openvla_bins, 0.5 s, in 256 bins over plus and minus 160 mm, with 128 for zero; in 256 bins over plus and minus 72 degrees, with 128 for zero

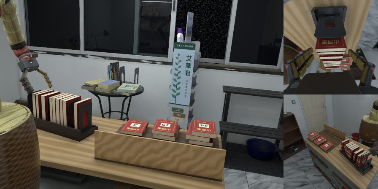R -548 -29 1427, 47 88 -2, 46 -22 86, 124. Base. Camera 588, 5 -96 -27

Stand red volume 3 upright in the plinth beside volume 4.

183 114 102 136 138 146 239 128 128 128
